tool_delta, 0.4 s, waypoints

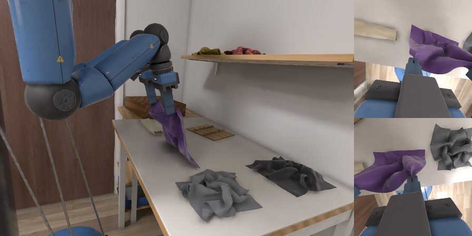R -13 146 657, 24 96 11, 42 0 -91, 3. L -86 146 815, 24 96 11, 42 0 -91, 3. Base. Camera 336, 2 25 97, 100 -8 0

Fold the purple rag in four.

R502500498500502500497 L502500497500502500499 B500500500
